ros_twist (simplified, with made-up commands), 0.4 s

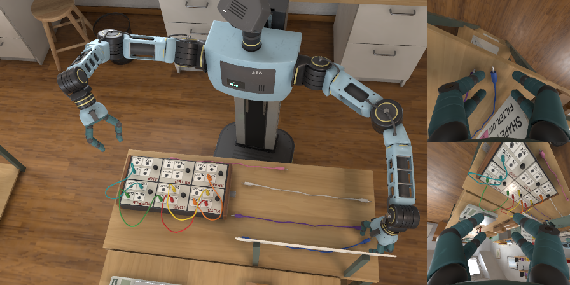R 495 -365 303, 42 46 -78, -74 68 0, 46, tips 19 -31 131, 19 31 131, -19 31 131, -19 -31 131. L 530 517 44, 7 -11 -99, 85 53 0, 43, tips 19 30 131, 19 -30 131, -19 -30 131, -19 30 131. Base. Camera 978 199 1383, -45 -19 -87, -26 96 -8

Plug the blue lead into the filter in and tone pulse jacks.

right_twist: {linear: {x: 0.000, y: 0.000, z: 0.000}, angular: {x: 0.00, y: 0.00, z: 0.00}}
right_gripper: {position: 0.046}
right_thumb: {thumb_x: 0.000, thumb_y: 0.000, thumb_z: 0.000}
right_index: {index_x: 0.000, index_y: 0.000, index_z: 0.000}
right_middle: {middle_x: 0.000, middle_y: 0.000, middle_z: 0.000}
right_ring: {ring_x: 0.000, ring_y: 0.000, ring_z: 0.000}
left_twist: {linear: {x: -0.017, y: -0.008, z: 0.005}, angular: {x: 0.00, y: 0.00, z: 0.11}}
left_gripper: {position: 0.043}
left_thumb: {thumb_x: 0.000, thumb_y: 0.000, thumb_z: 0.000}
left_index: {index_x: 0.000, index_y: 0.000, index_z: 0.000}
left_middle: {middle_x: 0.000, middle_y: 0.000, middle_z: 0.000}
left_ring: {ring_x: 0.000, ring_y: 0.000, ring_z: 0.000}
cmd_vel: {linear: {x: 0.000, y: 0.000}, angular: {z: 0.000}}
